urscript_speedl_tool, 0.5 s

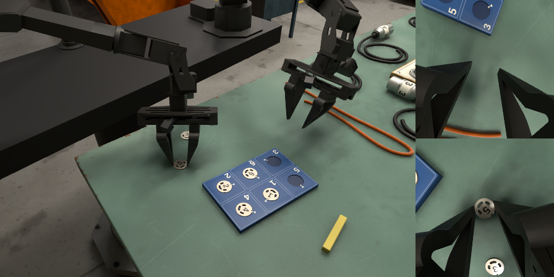R -63 432 433, -1 94 -35, -100 0 2, 27. L 184 391 507, -28 93 -23, -63 0 78, 38. Camera 444, -1 66 75, 100 2 0

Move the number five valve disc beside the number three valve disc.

speedl(in_tool([0.007, 0.001, -0.016, -0.01, 0.00, 0.01]), a=5) # right
rq_move(110) # right
speedl(in_tool([0.000, 0.000, 0.001, 0.00, 0.00, 0.00]), a=5) # left
rq_move(107) # left
